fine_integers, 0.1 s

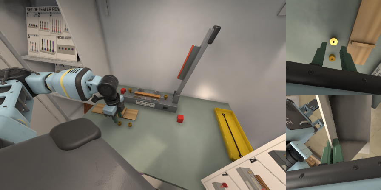R 353 -311 281, -41 28 -87, 72 -49 -50, 3. L 353 353 61, 1 -1 -100, 94 35 1, 33. Base. Head 37 39. Camera 173 51 484, 62 46 -63, 60 -80 0
35288,-31147,28080,-23510,-12458,3347,270,35271,35268,6131,17894,25658,-47,3316,0,0,0,6410,6811

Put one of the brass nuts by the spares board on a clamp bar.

35247,-31127,28196,-23473,-12437,3380,32,35293,35408,5032,17896,25672,-58,3316,-3,4,0,6396,6803
